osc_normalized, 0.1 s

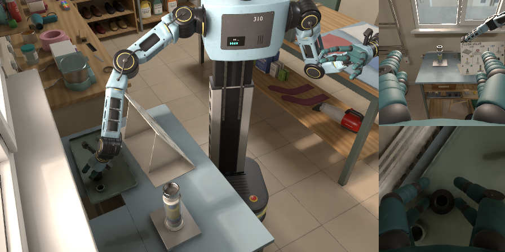R 354 -641 45, -30 -48 -83, -85 52 0, 33, tips 19 -25 131, 19 25 131, -19 27 131, -19 -28 131. L 331 272 450, 40 -92 -7, -92 -40 -2, 112, tips 19 66 131, 19 -66 131, -19 -66 131, -19 66 131. Base. Camera 1267 -291 1015, -76 4 -65, 8 100 -3

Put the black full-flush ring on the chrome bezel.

[0.006, 0.006, 0.027, 0.000, 0.000, 0.000, 0.67, 0.000, 0.023, -0.001, 0.000, -0.035, -0.006, 0.000, -0.031, -0.006, 0.000, 0.031, -0.006, 0.000, 0.000, 0.000, 0.000, 0.000, 0.000, -1.00, 0.000, 0.000, 0.000, 0.000, 0.000, 0.000, 0.000, 0.000, 0.000, 0.000, 0.000, 0.000, 0.000, 0.000, 0.000]
